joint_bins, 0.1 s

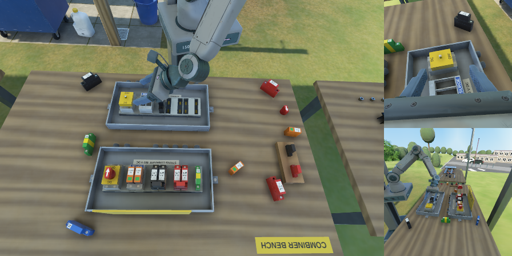R joints -14 45 -43 111 144 -43 123, 435 -313 87, -33 -72 -61, -91 42 0, 79. Torso joints 503. Base. Camera 862 -293 606, -42 18 -89, 31 95 5

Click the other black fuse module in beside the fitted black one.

145 126 135 121 130 118 129 146 127 128 128 128
